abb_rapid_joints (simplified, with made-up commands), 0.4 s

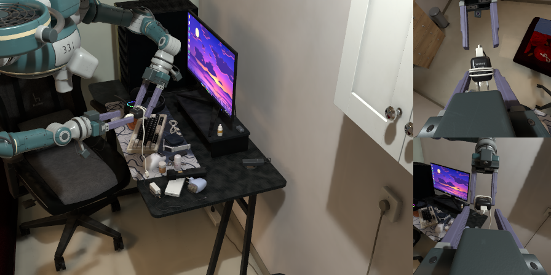R joints 22 47 -71 117 -157 -3 -173, 278 40 1289, 38 91 -14, 93 -37 9, 54. L joints 56 53 -65 100 105 -73 -75, 307 108 1281, -15 -60 -78, -93 35 -10, 48. Torso joints 930. Camera 1054 -1221 2156, -31 78 -54, 92 38 3
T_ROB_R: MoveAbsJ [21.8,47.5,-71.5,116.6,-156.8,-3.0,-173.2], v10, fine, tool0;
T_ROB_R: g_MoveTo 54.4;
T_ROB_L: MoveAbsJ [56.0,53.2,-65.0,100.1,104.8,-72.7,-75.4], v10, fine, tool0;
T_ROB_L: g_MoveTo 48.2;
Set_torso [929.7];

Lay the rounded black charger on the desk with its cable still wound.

T_ROB_R: MoveAbsJ [18.6,59.5,-70.9,122.0,-156.5,-10.2,-172.6], v150, fine, tool0;
T_ROB_L: MoveAbsJ [51.6,68.8,-60.4,104.5,107.1,-64.4,-65.6], v200, fine, tool0;
T_ROB_L: g_MoveTo 38.3;
